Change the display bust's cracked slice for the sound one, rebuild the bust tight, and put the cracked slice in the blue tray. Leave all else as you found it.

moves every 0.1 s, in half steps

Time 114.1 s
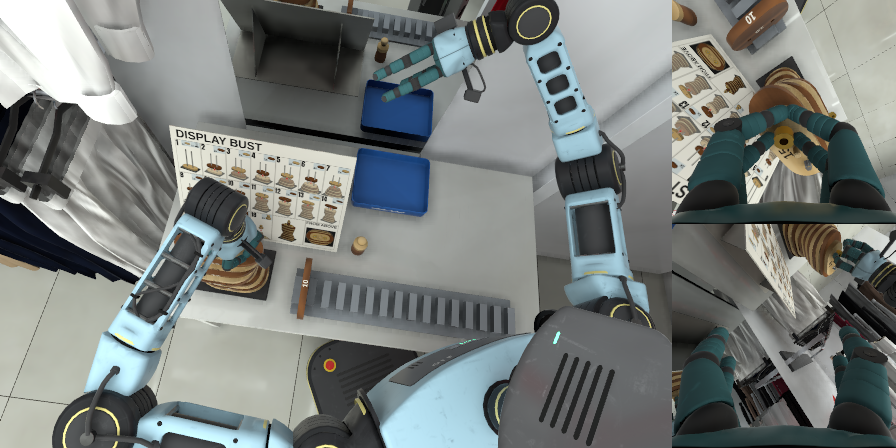C569 R541631368423564496458444429111t519434631i519566631m481566631r481434631e631641329 L472681303499600500443500418000t518508627i519497625m481483630r481517630e445638231

L512498520500348500500
L506498522500350500500e506496526
L502498522503350499500e506492522
L497498521503350499500
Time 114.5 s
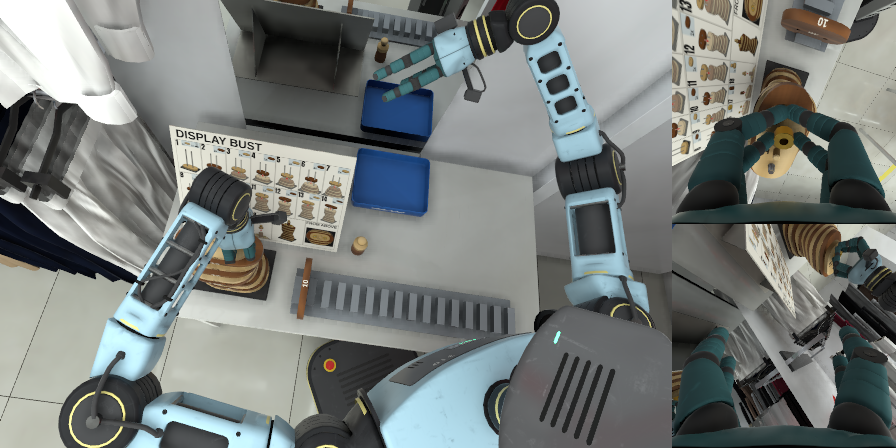C569 R541631368423564496458444429111t519434631i519566631m481566631r481434631e631641329 L473681306500600499523499403000t518508627i519497625m481483630r481517630e446637236

L491498520502350501500
L488498518502350501500
L483498514502348501500
L481498510502348501500e501494503
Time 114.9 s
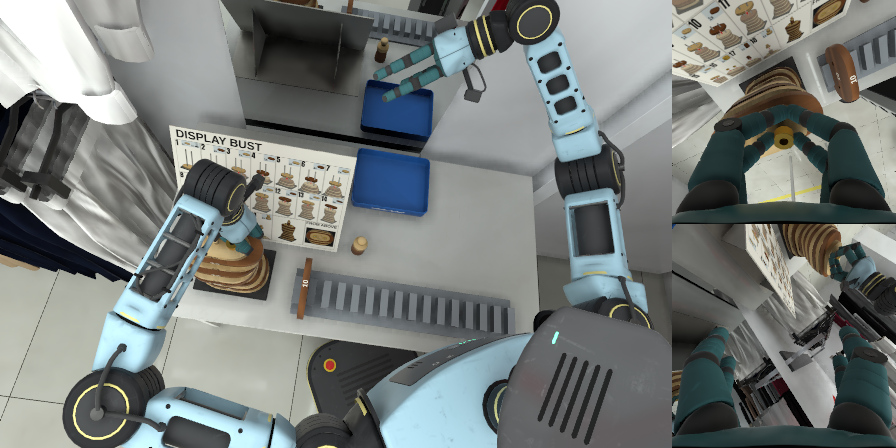C569 R542631368423564496458444429111t519434631i519566631m481566631r481434631e631641329 L471681309500600499588499452000t518508627i519497625m481483630r481517630e446637238

L479498504502350501500
L478498499502350501500
L478498495502350501500
L483498493500374500500
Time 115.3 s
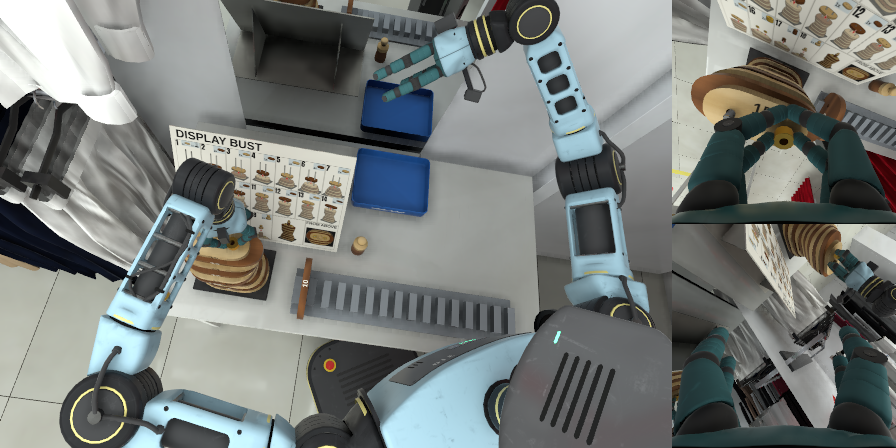C569 R541631368423564496458444429111t519434631i519566631m481566631r481434631e631641329 L467681310501600500595500533000t518508627i519497625m481483630r481517630e446637237

L490498492500418500500
hold
hold
hold
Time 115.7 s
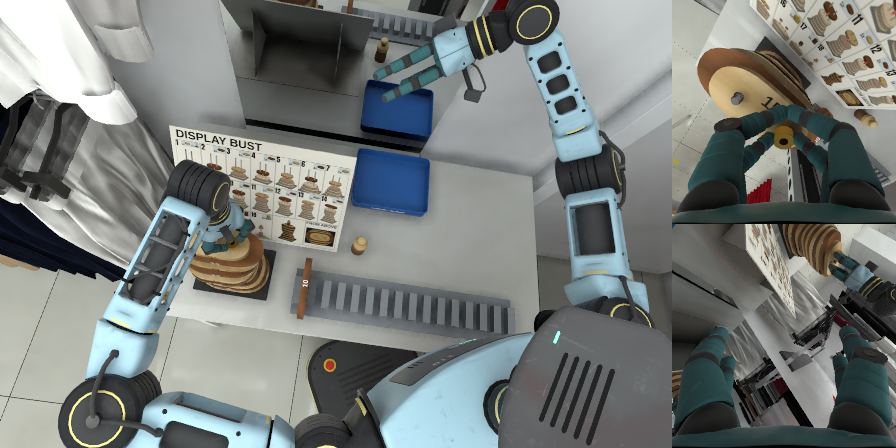C569 R541631368423564496458444429111t519434631i519566631m481566631r481434631e631641329 L466681309501600500583500556000t518508627i519497625m481483630r481517630e446637236

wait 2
L503498499500504500500t500498499i500504498m500518492r500481492
L504498500500514500500t500508502i500490503m500504498r500496498
L506498501500532500500t500515504i500480506m500494501r500506501
L512498502500566500500t500514504i500480506m500493501r500508501
